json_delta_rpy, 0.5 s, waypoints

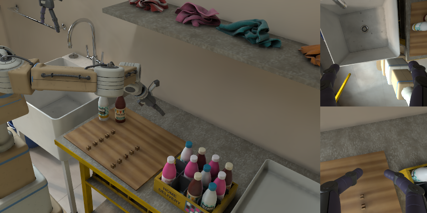R 569 -397 248, 60 -10 -79, -16 -99 1, 39, tips 0 -28 146, 0 28 147. L 454 279 454, 0 0 -100, 0 -100 0, 126, tips 0 75 146, 0 -74 147. Base. Camera -252 -1133 1051, 61 54 -58, 70 -71 7

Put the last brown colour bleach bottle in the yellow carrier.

{"right": {"position": {"x": 10.6, "y": 199.7, "z": 4.0}, "rotation": {"roll": 1.0, "pitch": 4.3, "yaw": 12.4}, "index": {"index_x": 0.0, "index_y": -0.1, "index_z": 0.1}}, "left": {"position": {"x": 0.2, "y": 1.0, "z": -0.2}, "rotation": {"roll": -0.1, "pitch": 0.0, "yaw": 0.0}}}
